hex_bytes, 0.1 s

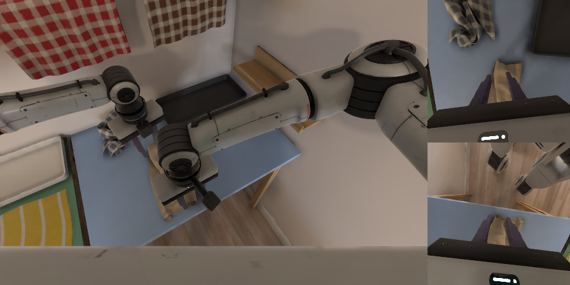R -57 511 160, 0 100 -1, -86 0 -51, 40. L -202 516 326, -4 100 3, 74 1 67, 43. Base. Head 0 56. Camera 572, 0 83 56, 100 0 0

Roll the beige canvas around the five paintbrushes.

7DE814807800800800B068308188027FA80F8AFB00800800800800800
